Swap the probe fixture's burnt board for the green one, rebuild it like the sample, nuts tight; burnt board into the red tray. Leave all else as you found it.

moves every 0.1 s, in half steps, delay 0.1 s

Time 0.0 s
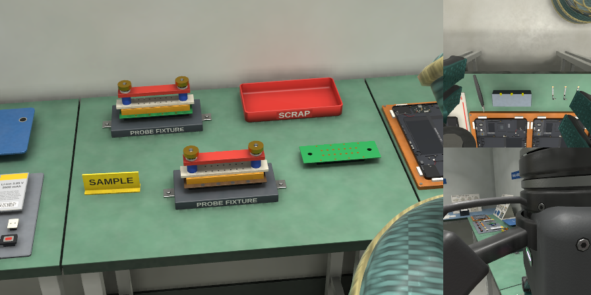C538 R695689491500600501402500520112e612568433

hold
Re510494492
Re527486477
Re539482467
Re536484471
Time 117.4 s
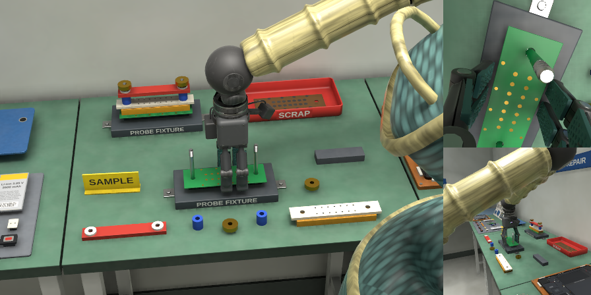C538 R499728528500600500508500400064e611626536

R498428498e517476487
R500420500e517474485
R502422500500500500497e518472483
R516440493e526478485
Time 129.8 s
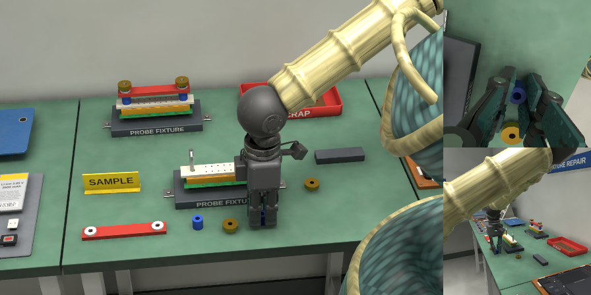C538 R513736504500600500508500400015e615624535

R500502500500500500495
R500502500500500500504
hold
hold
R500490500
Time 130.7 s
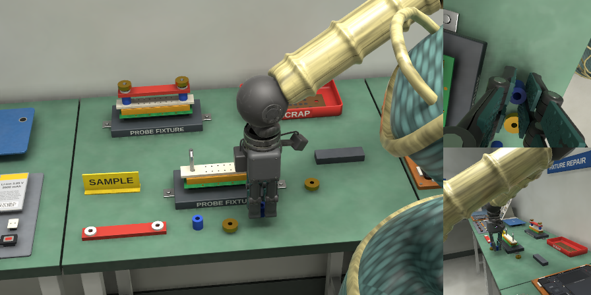C538 R512727506500600500509500400015e619620532

R492414541e531482486
R490418551e525484487
R488430559e518492491
R486458569e506502499
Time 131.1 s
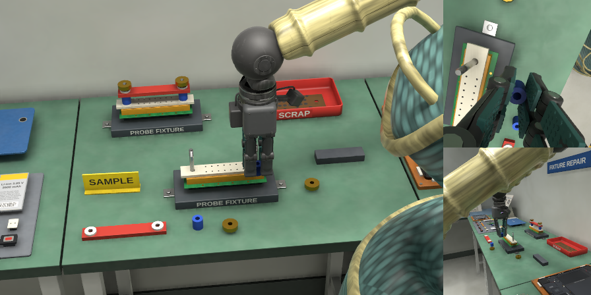C538 R511709516500600500509500400015e625618530

R485484573e496510507
R489500557e494512509
R493502535
R497500514
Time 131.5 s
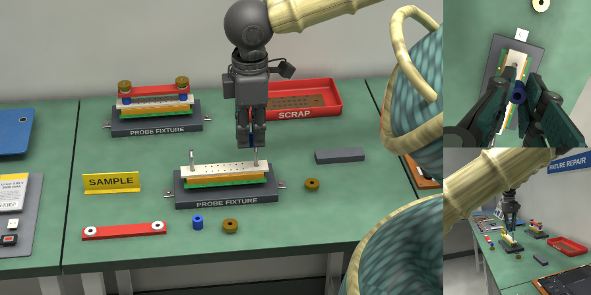C538 R508707528500600500508500400015e624620531

R497500504
hold
hold
hold
R504500499
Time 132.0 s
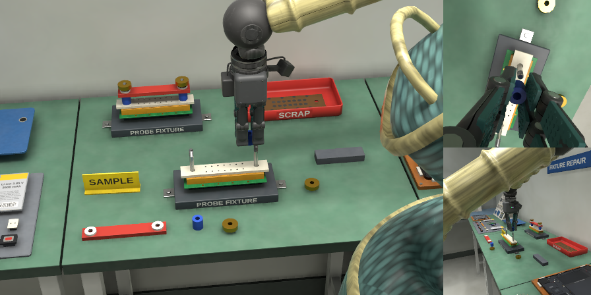C538 R508707529500600500508500400015e624620531

R510500500
R512500502
R512500502
R510502502
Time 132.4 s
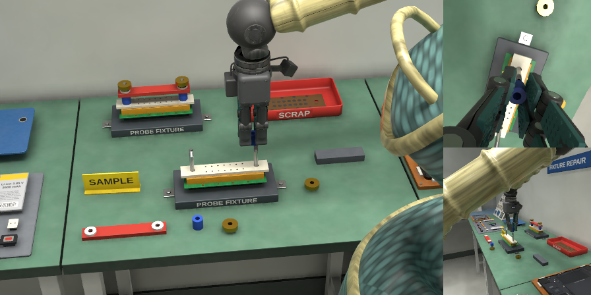C538 R510707529500600500509500400015e627620531

R510502500
R506502499
R502504500
R500506500
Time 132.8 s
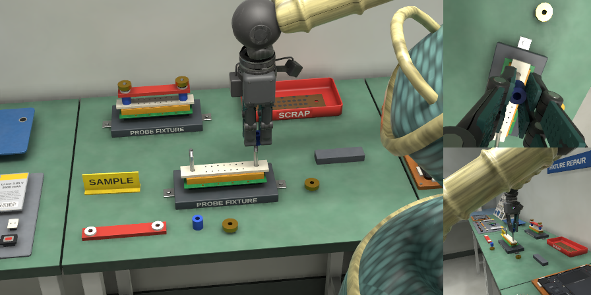C538 R512708530500600500508500400015e628620531

R498508500
R498510498
R500500500
hold
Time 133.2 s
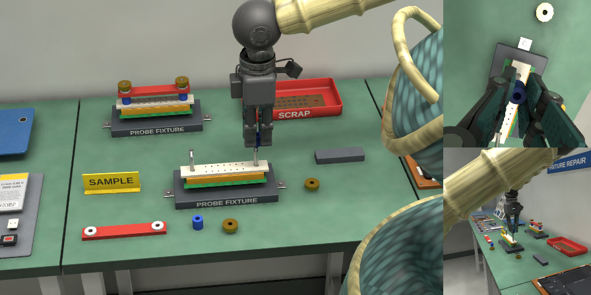C538 R512709530500600500508500400015e628620531

hold
R498500498
hold
hold
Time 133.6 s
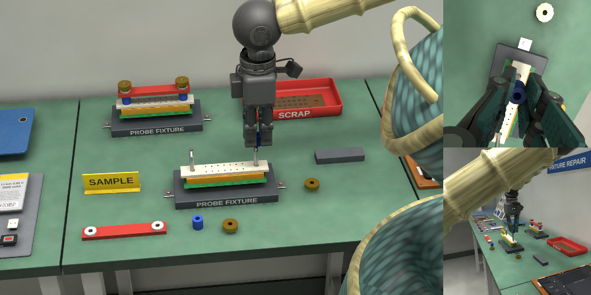C538 R512709530500600500508500400015e628620531

R500500500
R500502502
hold
R498502500
R496502497
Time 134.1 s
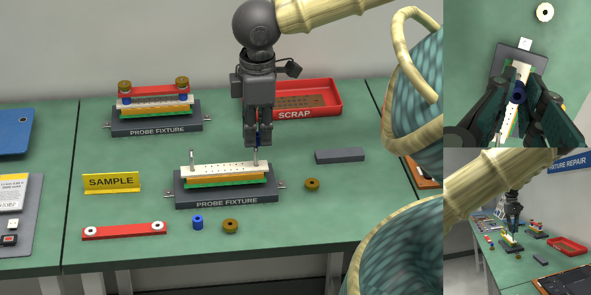C538 R512709530500600500509500400015e628620531

hold
R499502496
R501502496
R502502498
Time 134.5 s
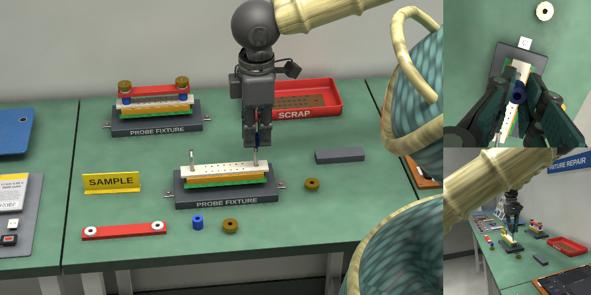C538 R511709529500600500508500400015e627620531

R504502501
hold
R504502503
hold
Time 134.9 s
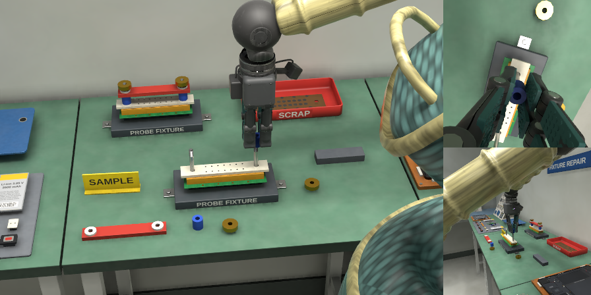C538 R511709529499600500509500400015e628620531

R502504502
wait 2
R501502504
hold
R499502504
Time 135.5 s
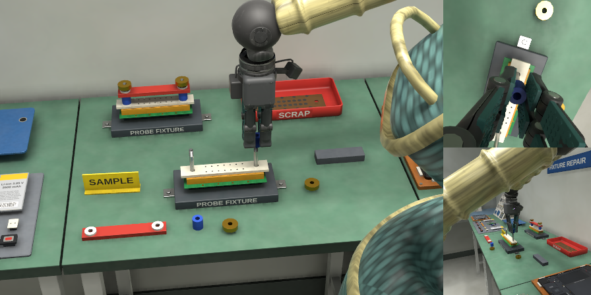C538 R511709529499600500509500400015e628620531

R498502502
R498502498
R500502498
R503502496
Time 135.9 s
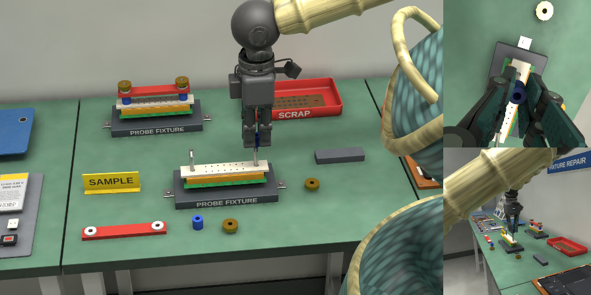C538 R511709529500600500508500400015e627620531

R504500499
R506500499
R506500501
R505500503
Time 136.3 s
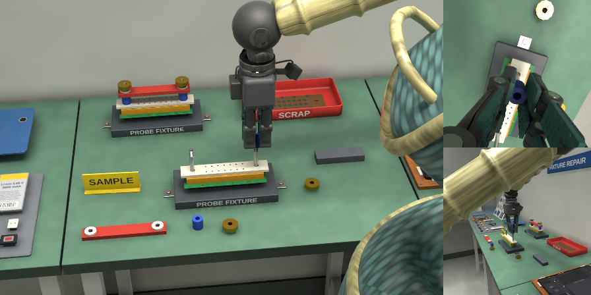C538 R511709529499600500509500400015e628620531

R505500505
R504500503
R502502502
hold
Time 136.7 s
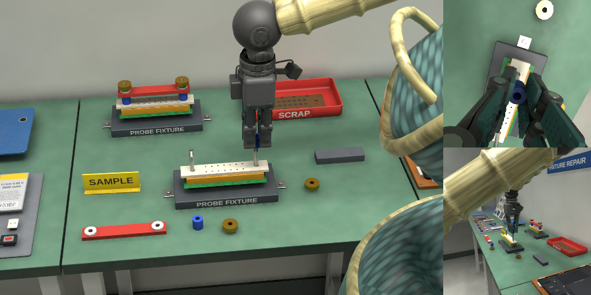C538 R511709529499600500509500400015e628620531

hold
R502504500
R500508500
R500512500
